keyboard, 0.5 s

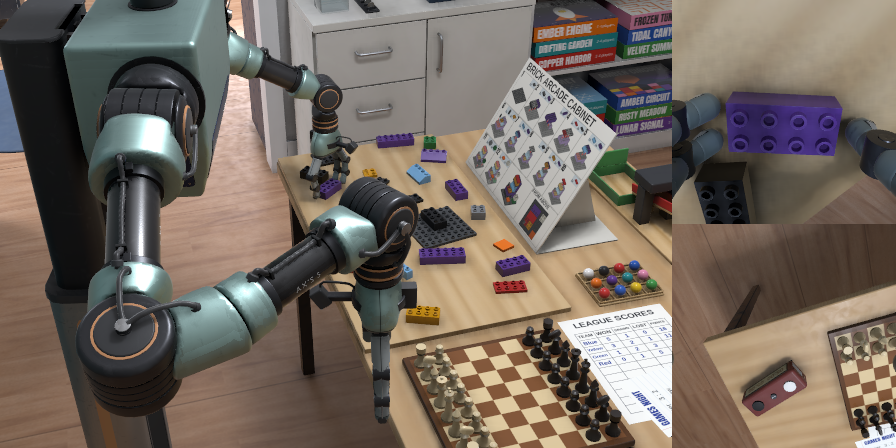R 28 780 871, 0 100 0, 0 0 100, 126, tips 0 -75 146, 12 74 147, -12 74 147. L -57 1072 1847, 0 100 -1, -59 -1 -80, 72, tips 0 45 145, 12 -44 147, -12 -44 147. Base. Camera 1107, -2 54 84, 100 3 0

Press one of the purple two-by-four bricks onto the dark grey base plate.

L> f1 x8 thumb 0 -5 0 index 0 5 0 middle 0 5 0
